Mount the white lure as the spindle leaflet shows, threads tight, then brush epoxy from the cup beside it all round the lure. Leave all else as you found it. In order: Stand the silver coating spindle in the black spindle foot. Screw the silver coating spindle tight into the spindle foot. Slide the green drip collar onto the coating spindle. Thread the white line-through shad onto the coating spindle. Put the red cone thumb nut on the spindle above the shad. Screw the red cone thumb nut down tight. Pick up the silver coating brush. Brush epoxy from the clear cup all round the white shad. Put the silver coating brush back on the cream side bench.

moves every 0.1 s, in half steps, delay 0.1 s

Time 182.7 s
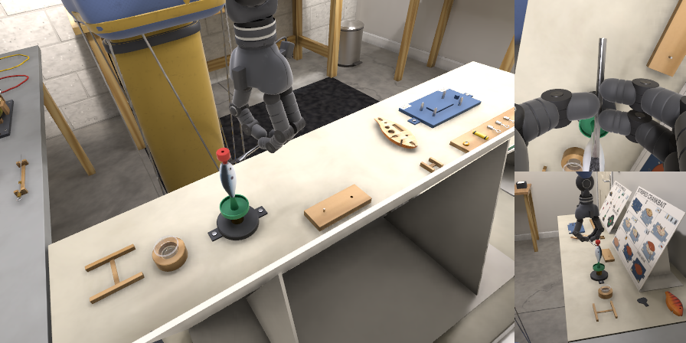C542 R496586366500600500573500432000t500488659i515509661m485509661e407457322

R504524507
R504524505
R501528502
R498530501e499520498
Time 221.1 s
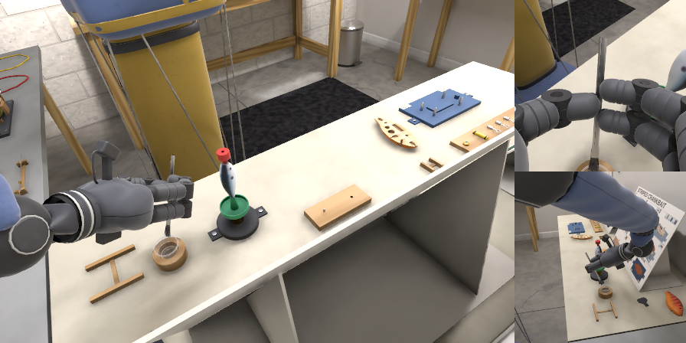C542 R454590348527558577594499467000t500488658i515509660m485508660e339482322

R514446610437452514500e573402488
R527448611432448511500e608390486
R541450601433450504500e633394492
R552456581437454499500
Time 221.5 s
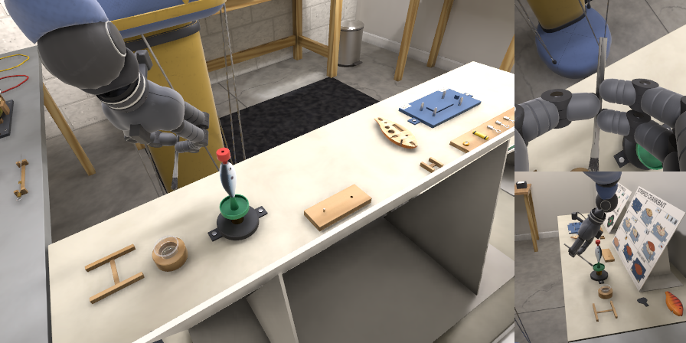C542 R456581366504584555600499494000t500488658i515509660m485508660e352462320

R562464557445458495500
R567468539450460491500
R559478519460468491500e614442520
R547486503469476492500e582464516
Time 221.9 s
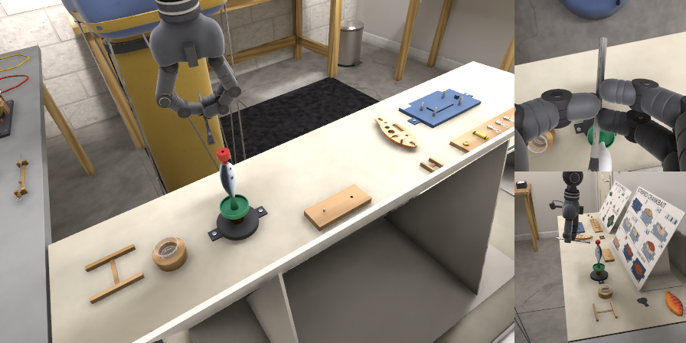C542 R470574378497599511596500529000t500488658i515509660m485508660e383444321

R527492499482486495500e538484508
hold
hold
R501498502
